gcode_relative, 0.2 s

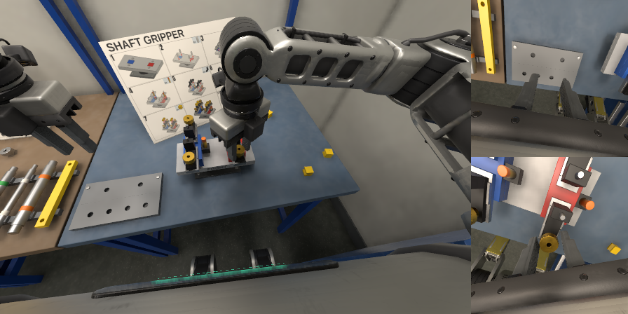R 345 -40 134, 1 1 -100, 61 -79 0, 35. L 344 284 187, 0 0 -100, 2 -100 0, 36. Base. Head -6 54. Camera 112 -7 433, 58 -6 -81, -10 -100 0

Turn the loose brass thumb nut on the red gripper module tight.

T1 G91 G1 X0.3 Y-0.3 Z0.0 A0.0 B0.1 C2.1 S2.4
